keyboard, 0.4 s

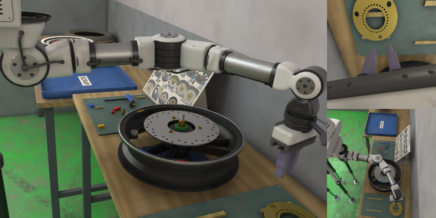R 327 411 631, -1 100 0, -82 -1 -57, 23. Base. Camera 541, 3 40 92, 100 -8 0

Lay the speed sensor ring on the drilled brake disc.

> d32 f54 s29 q2
